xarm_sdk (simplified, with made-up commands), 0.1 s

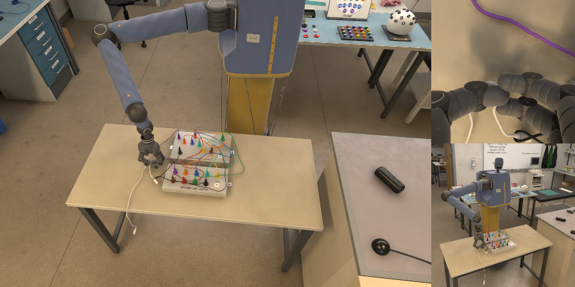R 611 -577 18, 12 -1 -99, 10 100 0, 0, tips 0 -4 155, 15 3 158, -15 2 158. Base. Camera 1490 -229 1249, -64 -1 -77, -1 100 0
arm.set_servo_cartesian([611.4, -576.9, 18.0, -180.0, 7.0, 174.4])
arm.set_gripper_position(0)
arm.move_thumb(0.0, -4.4, 155.4)
arm.move_index(15.2, 3.0, 157.6)
arm.move_middle(-15.2, 1.8, 157.6)
base.move(0.0, 0.0, 0.0)

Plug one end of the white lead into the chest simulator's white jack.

arm.move_thumb(0.0, 13.4, 142.3)
arm.move_index(15.2, -13.1, 146.7)
arm.move_middle(-15.2, -13.1, 147.9)
